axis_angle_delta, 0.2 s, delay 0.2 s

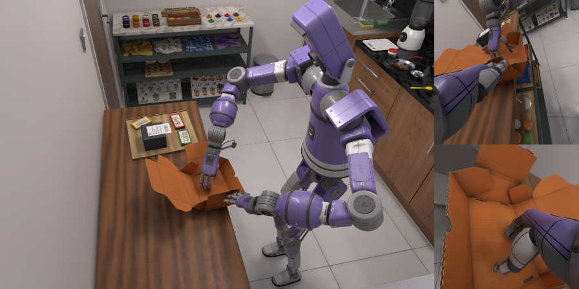R 453 -34 859, -3 -5 -100, 52 85 -6, 60, tips 15 9 125, 21 84 125, 4 85 125, -12 85 121. L 370 234 939, 0 0 -100, -44 90 0, 28, tips 55 -104 75, 27 -143 97, 4 -151 104, -17 -142 101. Base. Camera 668 978 2030, -17 -72 -67, -98 20 2

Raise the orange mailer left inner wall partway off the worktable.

right position: -0.4 -0.2 -0.8; rotation: -0.73 0.68 0.06 1.7; gripper: 6.2; thumb: 0.0 0.0 0.0; index: 0.0 0.0 0.0; middle: 0.0 0.3 0.2; ring: 0.0 0.0 0.0
left position: 0.6 -1.3 1.1; rotation: -0.04 -0.07 -1.00 0.9; gripper: 3.0; thumb: 0.1 0.0 0.0; index: 0.0 -0.1 -0.1; middle: 0.0 -0.2 -0.1; ring: 0.0 -0.3 -0.4
base: 0.0 0.0 0.0
